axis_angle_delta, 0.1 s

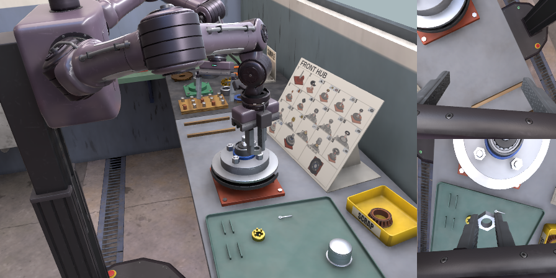R 454 -238 202, 0 -1 -100, 96 29 0, 23. L 434 143 188, -18 -30 -94, -84 54 0, 110. Base. Camera 199 -1010 705, 15 85 -50, 98 -21 -7

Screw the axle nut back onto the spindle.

right position: 0.3 4.5 0.1; rotation: 0.02 0.01 1.00 21.0; gripper: 1.5
left position: 0.0 0.0 0.0
base: 0.0 0.0 0.0
